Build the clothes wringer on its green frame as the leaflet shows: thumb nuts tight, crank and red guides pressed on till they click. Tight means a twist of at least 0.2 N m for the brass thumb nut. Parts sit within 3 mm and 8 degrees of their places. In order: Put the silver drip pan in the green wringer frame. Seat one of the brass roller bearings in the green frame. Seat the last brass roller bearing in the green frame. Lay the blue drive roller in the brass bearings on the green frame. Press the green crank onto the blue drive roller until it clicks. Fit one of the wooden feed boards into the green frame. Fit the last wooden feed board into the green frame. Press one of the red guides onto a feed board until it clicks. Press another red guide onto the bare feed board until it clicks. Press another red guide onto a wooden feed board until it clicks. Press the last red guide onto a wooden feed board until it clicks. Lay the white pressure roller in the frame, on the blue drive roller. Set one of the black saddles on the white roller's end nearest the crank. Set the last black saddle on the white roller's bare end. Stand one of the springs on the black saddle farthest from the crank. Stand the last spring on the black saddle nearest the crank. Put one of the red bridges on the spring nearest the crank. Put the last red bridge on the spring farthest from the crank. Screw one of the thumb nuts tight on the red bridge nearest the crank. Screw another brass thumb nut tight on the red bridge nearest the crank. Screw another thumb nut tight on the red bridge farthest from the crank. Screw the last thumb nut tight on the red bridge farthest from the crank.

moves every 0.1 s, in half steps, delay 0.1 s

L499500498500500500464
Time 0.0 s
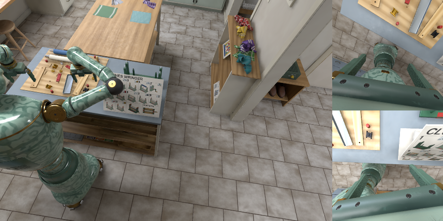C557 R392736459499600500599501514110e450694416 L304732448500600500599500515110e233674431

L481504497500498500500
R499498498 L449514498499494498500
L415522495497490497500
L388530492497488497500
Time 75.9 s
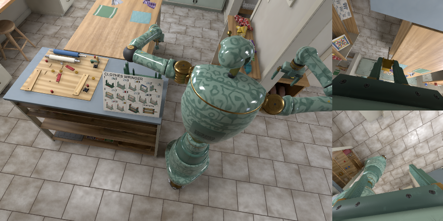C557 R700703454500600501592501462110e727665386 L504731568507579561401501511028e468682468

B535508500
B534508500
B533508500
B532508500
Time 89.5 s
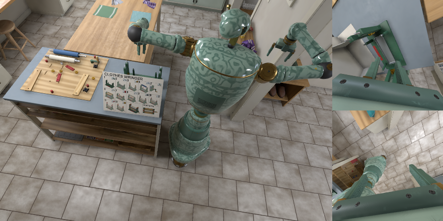C557 R710703507500600501592501462110e737665441 L478747546497596474564522574039e472667494

L556516577532438506500
L538522583534438498500
L521528584537440490500
L500528587536440485500
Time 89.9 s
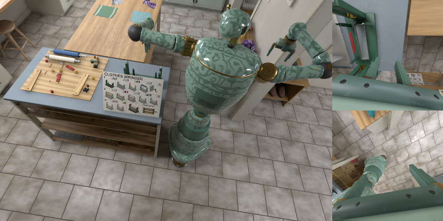C557 R710703508500600501592501462110e737665441 L486752563503600497524502597039e472669498

L482522590532440480500e498528515
L462510592524438477500
L447498589519436474500
L435486585514436471500
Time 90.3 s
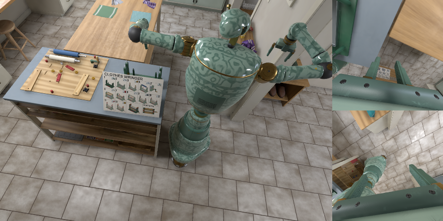C557 R710703508500600501592501462110e737665441 L479755582515597518479485597039e472675504

L429476580512436470500
L423470577510438466500
L421470573508440465500
L428480563508450468500
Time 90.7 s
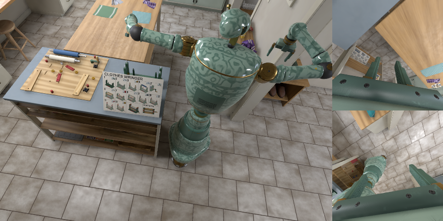C557 R710703508500600501592501462110e737665441 L464749597527590533436491576039e474679514

L442490551507462474500
L465496533505478484500
L485502517503490492500
L491504506502494497500
